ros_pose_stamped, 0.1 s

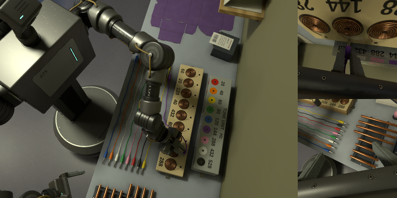R 476 -301 209, 38 55 -74, 82 -57 0, 110. L 705 46 77, 74 7 -66, -9 100 0, 13. Base. Camera 669 -172 1138, -20 30 -93, 82 57 0
right_pose: {position: {x: 0.4763, y: -0.3010, z: 0.2086}, orientation: {x: -0.828, y: -0.432, z: -0.317, w: 0.164}}
right_gripper: {position: 0.1100}
left_pose: {position: {x: 0.7053, y: 0.0463, z: 0.0771}, orientation: {x: -0.043, y: 0.911, z: 0.018, w: 0.409}}
left_gripper: {position: 0.0125}
base: {forward: 0.0000, left: 0.0000, turn_left: 0.000}

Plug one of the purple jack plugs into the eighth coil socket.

right_pose: {position: {x: 0.4766, y: -0.3008, z: 0.2085}, orientation: {x: -0.828, y: -0.432, z: -0.317, w: 0.164}}
left_pose: {position: {x: 0.7055, y: 0.0463, z: 0.0650}, orientation: {x: -0.040, y: 0.913, z: 0.015, w: 0.406}}
left_gripper: {position: 0.0004}
